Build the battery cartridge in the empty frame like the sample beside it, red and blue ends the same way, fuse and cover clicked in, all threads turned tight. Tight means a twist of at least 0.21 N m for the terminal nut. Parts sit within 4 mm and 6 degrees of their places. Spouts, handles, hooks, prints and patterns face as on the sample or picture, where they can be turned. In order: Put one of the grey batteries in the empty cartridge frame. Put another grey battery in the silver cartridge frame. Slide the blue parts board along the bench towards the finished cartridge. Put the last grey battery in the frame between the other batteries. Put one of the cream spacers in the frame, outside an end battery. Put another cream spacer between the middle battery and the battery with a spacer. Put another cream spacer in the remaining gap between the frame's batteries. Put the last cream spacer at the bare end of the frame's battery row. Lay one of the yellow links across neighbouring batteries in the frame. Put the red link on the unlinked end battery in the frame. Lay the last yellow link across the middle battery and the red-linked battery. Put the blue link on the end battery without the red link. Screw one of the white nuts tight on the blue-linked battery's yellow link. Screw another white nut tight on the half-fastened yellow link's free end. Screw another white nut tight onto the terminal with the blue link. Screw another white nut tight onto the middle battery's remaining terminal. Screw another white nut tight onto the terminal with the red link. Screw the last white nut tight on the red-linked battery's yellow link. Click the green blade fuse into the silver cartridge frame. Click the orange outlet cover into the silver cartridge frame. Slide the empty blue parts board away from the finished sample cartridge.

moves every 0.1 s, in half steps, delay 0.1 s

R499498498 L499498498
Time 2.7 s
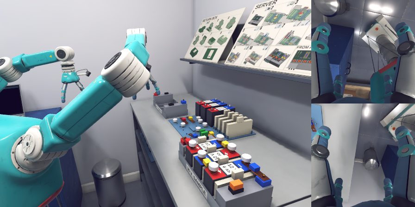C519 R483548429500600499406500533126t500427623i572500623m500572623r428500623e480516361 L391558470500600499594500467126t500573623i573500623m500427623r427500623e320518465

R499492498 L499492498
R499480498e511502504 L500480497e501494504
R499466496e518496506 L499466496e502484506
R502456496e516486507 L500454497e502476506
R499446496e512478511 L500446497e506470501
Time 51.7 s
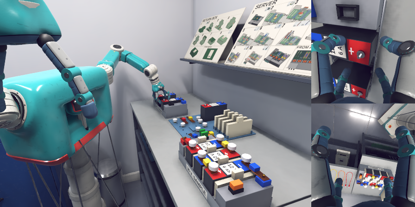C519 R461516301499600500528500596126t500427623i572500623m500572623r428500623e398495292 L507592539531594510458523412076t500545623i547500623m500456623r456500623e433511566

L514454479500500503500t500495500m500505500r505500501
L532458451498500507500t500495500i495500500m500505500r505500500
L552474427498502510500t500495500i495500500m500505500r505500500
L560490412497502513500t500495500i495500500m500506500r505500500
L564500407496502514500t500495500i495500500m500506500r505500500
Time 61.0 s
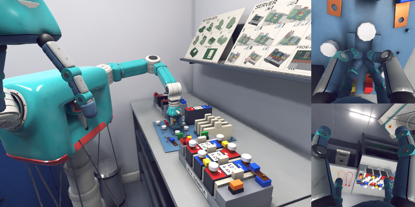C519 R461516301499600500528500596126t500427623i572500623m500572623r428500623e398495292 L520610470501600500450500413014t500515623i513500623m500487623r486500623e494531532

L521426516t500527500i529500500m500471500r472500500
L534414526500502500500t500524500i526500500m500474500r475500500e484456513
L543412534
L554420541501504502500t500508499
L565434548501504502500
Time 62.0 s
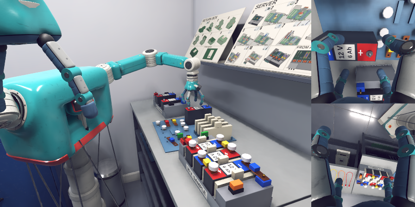C519 R461516301499600500528500596126t500427623i572500623m500572623r428500623e398496292 L550583491500600500445500416085t500550623i549500623m500451624r451500624e492521534

L530516524
L512512511
hold
L500498500
hold
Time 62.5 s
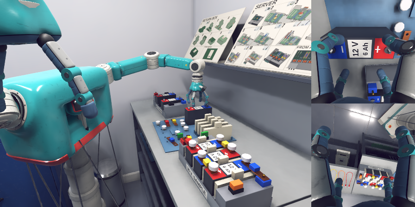C519 R461516301499600500528500596126t500427623i572500623m500572623r428500623e398496292 L556586495500600500444500417085t500550623i549500623m500451624r451500624e494524531

hold
L497506500
L497516497
L499528498
L499532498
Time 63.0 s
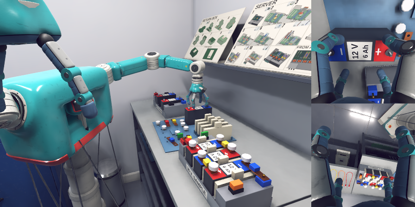C519 R461516301499600500528500596126t500427623i572500623m500572623r428500623e398496292 L556589494500600500444500417085t500550623i549500623m500451624r451500624e494525531

L498528501
L498520501
hold
L497500500
hold
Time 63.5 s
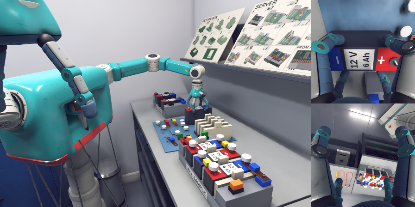C519 R461516301499600500528500596126t500427623i572500623m500572623r428500623e398496292 L556595494500600500444500417085t500550623i549500623m500451624r451500624e495528530

hold
Lt500495500i496500500m500504500r504500500
Lt500494501i495500500
Lt500495500m500504500r504500500
Lt500495500i495500500m500505500r505500500
Lt500500499i495500500m500505500r505500500
Lt500501500i495500500m500505500
Lt500492499i489500498m500511498r511500498
Lt500473493i465500488m500535488r535500488
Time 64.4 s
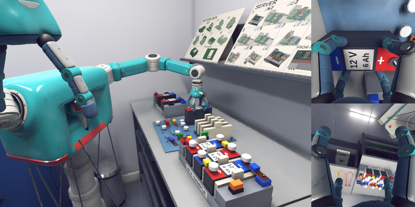C519 R461516301499600500528500596126t500427623i572500623m500572623r428500623e398496292 L556595494500600500444500417075t500545623i544500623m500457624r456500624e495528530

Lt500459482i448500471m500552471r552500471
Lt500457478i445500464m500555464r555500464
L498494501t500458479i446500465m500554465r554500465
L498482501i446500466m500553466
L498464501
L494440505502492499500
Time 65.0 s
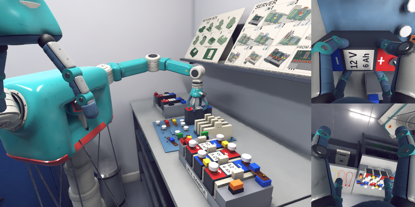C519 R462516301499600500528500596126t500427623i572500623m500572623r428500623e398496292 L556595495499600500444500417067t500540622i540500622m500460623r460500623e495528531

L488416507500482497500
L476398515499466496500e478452523
L468404524499452498500e470452530
L465414533499446498500e464458535
L463422533500444500500e465470533
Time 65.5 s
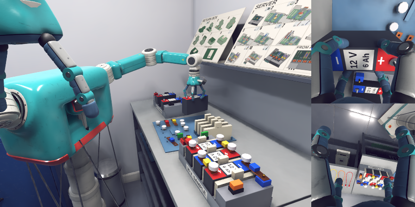C519 R462516302499600500528500596126t500427623i572500623m500572623r428500623e398495292 L551577499500600500470500405067t500540622i540500622m500460623r460500623e490519535

L463428533500442497500e465474533
L461438532500442497500e464474532
L464454535502442499500e464478529
L467466535500442500500e467486527
L467476535500442500500e466492528
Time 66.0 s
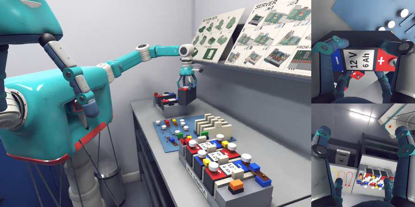C519 R462516302499600500528500596126t500427623i572500623m500572623r428500623e398495292 L542565509500600500523500403067t500540622i540500622m500460623r460500623e481513544

L467478535500444497500e462490529
L468478537500444497500e465492526
L468480537502442499500e468496524
L469484538500442500500e466496522
L472484538502444499500e466498522
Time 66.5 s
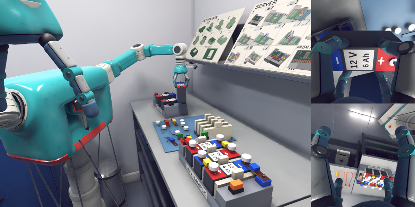C519 R462516302499600500528500596126t500427623i572500623m500572623r428500623e398495292 L535564519500600500569500428067t500540622i540500622m500460623r460500623e472512552

L472482538502444499500e467496519
L472484538502442499500e468496518
L475484539500442500500e470498517
L477484542500442500500e471498516
L479484543500442500500
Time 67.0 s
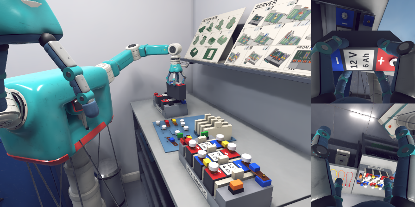C519 R462516302499600500528500596126t500427623i572500623m500572623r428500623e398495292 L529564530500600500596500473067t500540622i540500622m500460623r460500623e463511558

L479484543502444499500
L480484542502444499500
L480484542502442499500
L481484544500442500500
L483484545500442500500
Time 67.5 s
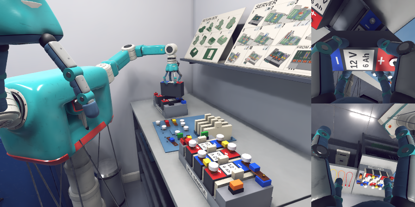C519 R462516302499600500528500596126t500427623i572500623m500572623r428500623e398495292 L525564542501600500596499527067t500540622i540500622m500460623r460500623e456512561

L484484544501444502500
L484484544501444502500
L485484545502442499500
L485488545502444499500
L486508540500450500500
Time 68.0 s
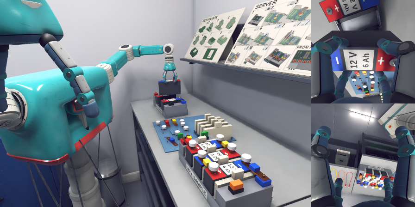C519 R462516302499600500528500596126t500427623i572500623m500572623r428500623e398495292 L522564554500600501569499572067t500540622i540500622m500460623r460500623e450512563

L487532531500460500500
L493552516500476500500
L495558504
L497546497
L497526497
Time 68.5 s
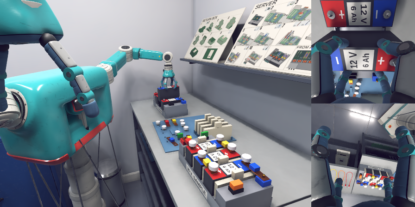C519 R462516302499600500528500596126t500427623i572500623m500572623r428500623e398495292 L520579560500600500549500587067t500540622i540500622m500460623r460500623e449513564

L496504498
hold
hold
hold
L497488497
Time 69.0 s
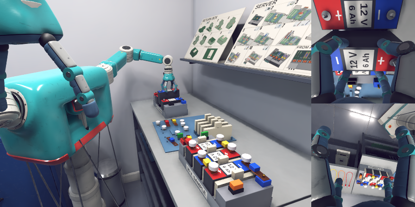C519 R462516302499600500528500596126t500427623i572500623m500572623r428500623e398495292 L520582560500600501549500587067t500540622i540500622m500460623r460500623e449514564

L496496495498500501500
L495508494497500503500
L496516495
L497520497
L497522500
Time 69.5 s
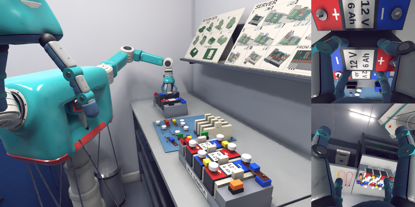C519 R462516302499600500528500596126t500427623i572500623m500572623r428500623e398495292 L520588560499600499549501587067t500540622i540500622m500460623r460500623e451514564

L496520498
L496516498
L497506497
L497500500
hold
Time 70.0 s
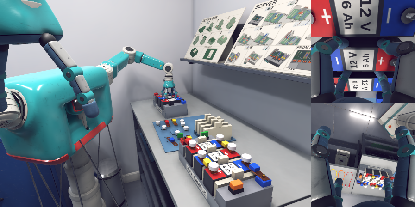C519 R462516302499600500528500596126t500427623i572500623m500572623r428500623e398495292 L520595560499600499549501587067t500540622i540500622m500460623r460500623e453516564

L496494498500502500500
hold
hold
L497486500
hold
hold
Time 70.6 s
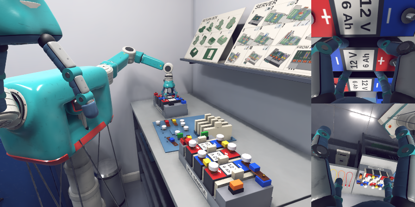C519 R462516302499600500528500596126t500427623i572500623m500572623r428500623e398495292 L520595560499600499549501587067t500540622i540500622m500460623r460500623e453516564

hold
L497486500
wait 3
Lt500461481i448500468m500552468r552500468
L497498500500500500500t500479494i470500490m500530490r530500490
L496502498t500501500i500500501m500500501r500500501
L496504498500500500500t500502500i501500500m500499500r499500500
Lt500502500i502500500m500498500r498500500
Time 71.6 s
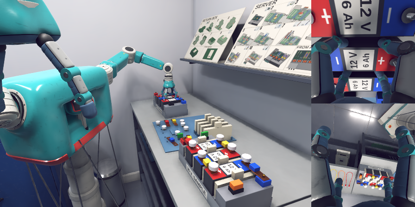C519 R461516301499600500528500596126t500427623i572500623m500572623r428500623e398495292 L520595560500600499549501587071t500542622i542500623m500458623r458500623e453516564

Lt500502500i501500500m500498500r498500500
Lt500501500
hold
L499500498
L499494498
L497486500
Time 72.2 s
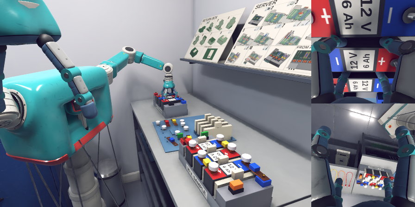C519 R461516301499600500528500596126t500427623i572500623m500572623r428500623e398495292 L520596560499600499549501587076t500545622i544500623m500456623r456500623e453516564

L497476500
L499468498
L499472498
L498486501
Lt500500501i501500500
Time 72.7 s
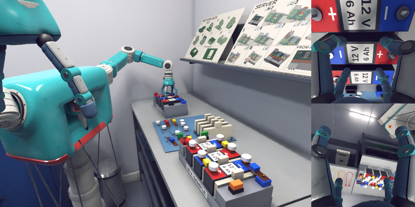C519 R461516301499600500528500596126t500427623i572500623m500572623r428500623e398495292 L520590559499600499549501587076t500545622i544500623m500456623r456500623e452515564

hold
Lt500499501i499500500m500501500r501500500
L502490496t500491500i490500500m500509500r509500500
L507480487t500488500i488500500m500512500r512500500
L515476465t500488500i488500500m500512500r512500500
L525476439500502500500t500488500i488500500m500512500r512500500
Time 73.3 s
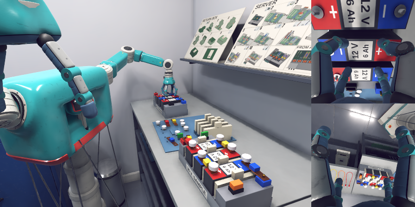C519 R461516302499600500528500596126t500427623i572500623m500572623r428500623e398495292 L520588558499600499549501587063t500538623i538500623m500461623r461500623e452515564

L537480418t500489500i488500500m500512500r512500500
L544486408500502500500t500488496i483500494m500517494r517500494
L544492402500502500500t500497500i497500500m500503500r503500500
L544494402500502500500t500492497i489500496m500512496r512500496
L543494403502502499500t500482492i476500488m500524487r524500487
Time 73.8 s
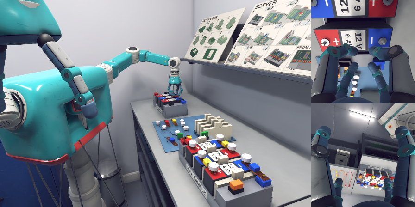C519 R461516301499600500528500596126t500427623i572500623m500572623r428500623e398495292 L530585537499600499551501586029t500522621i520500620m500480621r480500621e463516559

L543496403502502499500t500497499i495500499m500505499r505500499e566506457
L544498402499502498500t500507503i509500504m500491504r491500504e568506450
L544498402499504498500e565510447
L543498403e563510441
L543498403500502500500
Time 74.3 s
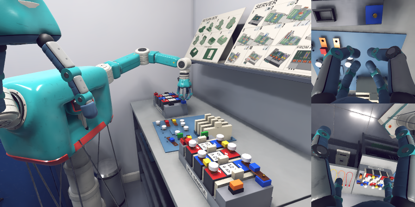C519 R461516301499600500528500596126t500427623i572500623m500572623r428500623e398495292 L542584511500600499553501585026t500521622i519500621m500481622r482500622e481519547

L543498403500502500500
L544498402
L543498403502502499500
L543498403
L541498407499502498500
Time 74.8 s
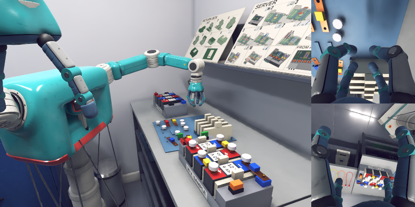C519 R461516301499600500528500596126t500427623i572500623m500572623r428500623e398495292 L553585485499600500554500584033t500523623i523500623m500477623r477500623e496522527

L537498413499504498500
L530502432
L519508454
L509508477
L502504493
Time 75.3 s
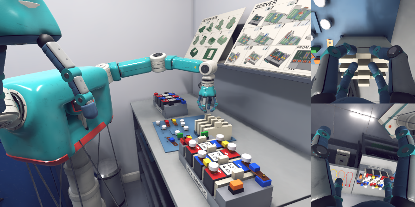C519 R461516301499600500528500596126t500427623i572500623m500572623r428500623e398495292 L562586464500600500556500583033t500523623i523500623m500477623r477500623e503526505

hold
hold
L498498501
L499510498
L497520497
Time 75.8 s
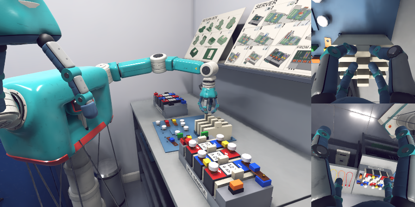C519 R461516301499600500528500596126t500427623i572500623m500572623r428500623e398495292 L563587463500600500556500583033t500523623i523500623m500477623r477500623e504527504

L497524497501500502500
L497522500
L497514500
hold
hold
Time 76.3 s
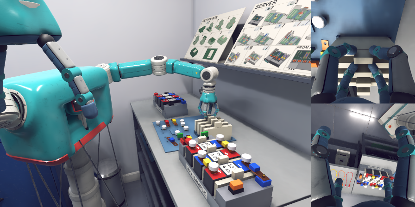C519 R461516301499600500528500596126t500427623i572500623m500572623r428500623e398495292 L563593463499600500556500583033t500523623i523500623m500477623r477500623e504530503

hold
Lt500496500i496500500m500504500r505500500
L498496501
Lt500496500i496500500m500505500
Lt500496500i496500500m500505500r505500500
Lt500496500i496500500m500505500r505500500
Lt500496500i496500500m500505500r505500500
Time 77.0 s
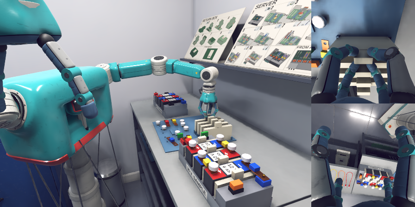C519 R461516301499600500528500596126t500427623i572500623m500572623r428500623e398495292 L563593463499600500556500583023t500518623i519500623m500482623r482500624e504530503

Lt500499499i499500499m500502499r502500499
Lt500491496i487500494m500513493r514500493
Lt500483490i476500485m500524484r524500484
Lt500478486i470500479m500530479r530500478
L497488500t500480487i472500481m500528481r529500480
L497472500t500481488
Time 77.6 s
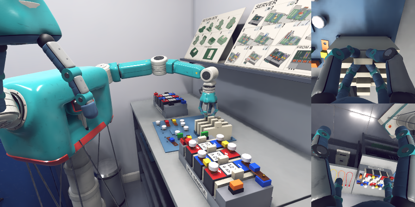C519 R461516301499600500528500596126t500427623i572500623m500572623r428500623e398495292 L563593463499600500556500583017t500515622i516500622m500485622r485500622e504530503

L493456511
L482444532
L470444558500498500500
L459452577
L453462588500498500500
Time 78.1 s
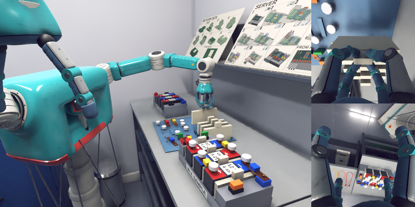C519 R461516301499600500528500596126t500427623i572500623m500572623r428500623e398495292 L558581471500600500555500583017t500515622i516500622m500485622r485500622e502523511

L450464590500496500500
L450464590
L451464589500498500500
L453462588500496500500e442476571
L453458588e440472562
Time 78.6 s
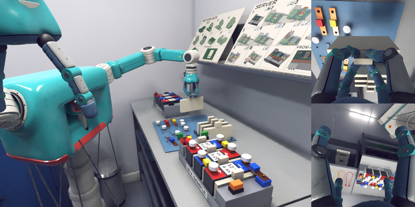C519 R461516301499600500528500596126t500427623i572500623m500572623r428500623e398495292 L546572495500600500553500585017t500515622i516500622m500485622r485500622e489517536

L453454588e437478559
L453456588501498502500
L451464589500496500500
L450476590500496500500
L451490589
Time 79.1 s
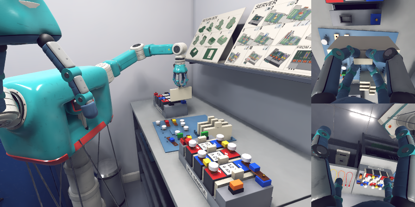C519 R461516301499600500528500596126t500427623i572500623m500572623r428500623e398495292 L534563519501600500551500586017t500515622i516500622m500485622r485500622e472512552

L456504582501498502500
L467518563
L481528534500498500500
L492524512
hold
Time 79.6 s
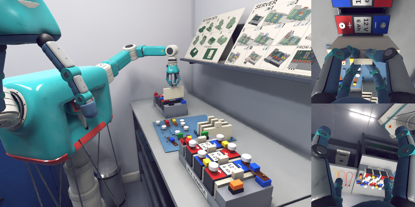C519 R461516302499600500528500596126t500427623i572500623m500572623r428500623e398495292 L525567535500600500549500587017t500515622i516500622m500485622r485500622e458512560

L500500500
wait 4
L500498500
hold
hold
hold
L494498499497500497500
L490502498498500494500
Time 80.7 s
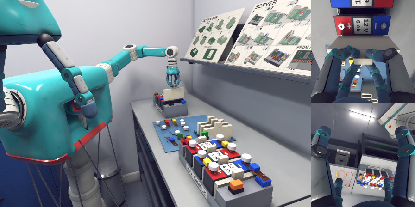C519 R461516301499600500528500596126t500427623i572500623m500572623r428500623e398495292 L525568535500600500549500587017t500515622i516500622m500485622r485500622e458512560

L490506498499500493500
L494510499
L497514500
L500516500
L498522501
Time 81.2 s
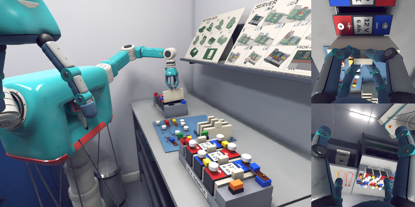C519 R461516301499600500528500596126t500427623i572500623m500572623r428500623e398495292 L524570534504600499549498587017t500515622i516500622m500485622r485500622e456512562

L498528501
L497534500
L499538498
L499534498
L498526501
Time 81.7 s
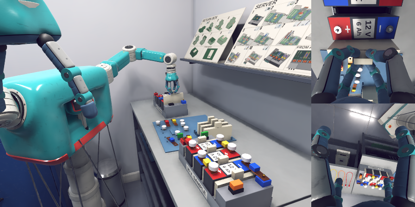C519 R461516301499600500528500596126t500427623i572500623m500572623r428500623e398495292 L524579534504600499549499587017t500515622i516500622m500485622r485500622e457513562

L498516501
L498510501
L496504498
L493500498
L494500499
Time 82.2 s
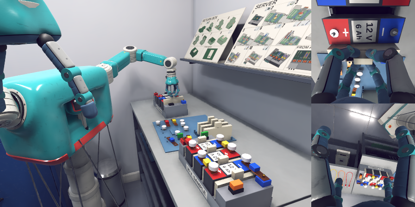C519 R461516301499600500528500596126t500427623i572500623m500572623r428500623e398495292 L524584534504600500549498587017t500515622i516500622m500485622r485500622e457514562

L497502500
L501508502498500501500
L504514502498500504500
L504518502499500506500
L504520502499500506500
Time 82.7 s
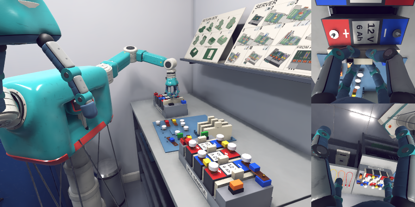C519 R461516301499600500528500596126t500427623i572500623m500572623r428500623e398495292 L524586534503600499549500587017t500515622i516500622m500485622r485500622e458515561

L504518502
L503512500498500501500
L500506500
L500502500
L500500500
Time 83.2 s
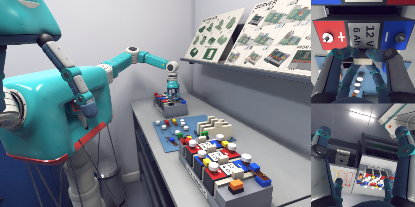C519 R461516301499600500528500596126t500427623i572500623m500572623r428500623e398495292 L525591534500600498549502587017t500515622i516500622m500485622r485500622e461516560

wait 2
Lt500490495i484500492m500515492r516500492
Lt500501500i499500500m500501500r501500500
Lt500502500i501500500m500499500r499500500
Lt500502500i503500500m500497500r497500500
L498498501t500503500i503500500m500496500r497500500
Li503500500r497500500
hold
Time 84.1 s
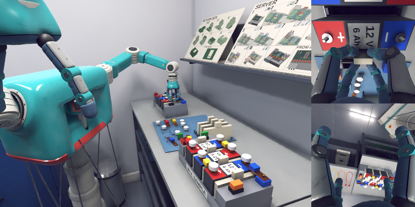C519 R461516301499600500528500596126t500427623i572500623m500572623r428500623e398495292 L525591534500600498549502587024t500519622i519500622m500482622r482500623e461516560

hold
Lt500501500i501500500m500498500r497500500
Lt500502500i502500500m500497500r497500500
Lr497500500
Lt500502501i502500501
L500488500
L500474500
L506464485
L518462459500502500500
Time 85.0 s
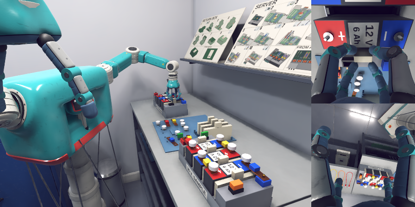C519 R461516301499600500528500596126t500427623i572500623m500572623r428500623e398495292 L525589534500600498549502587032t500523623i523500623m500477623r477500623e461516560

L533470432e547494472
L543486416501502502500e564500461
L546496408500504500500
L547502405500504500500
L547500405
